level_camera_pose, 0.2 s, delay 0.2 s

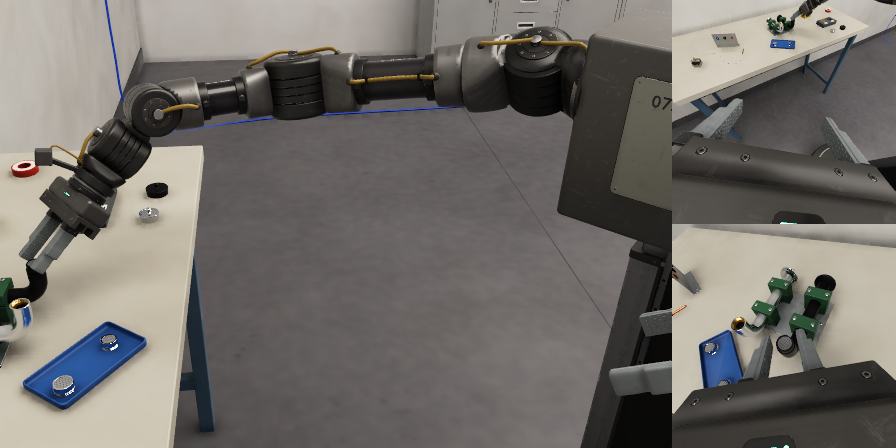R -451 616 907, -58 63 -52, -67 0 74, 34. L 269 419 481, -75 54 38, 54 18 82, 110. Camera 717, 0 52 85, 100 -1 0
R387654477442563448433500574034 L567605370425554538554518582110

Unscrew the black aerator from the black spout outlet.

R387654476422563497496500600034
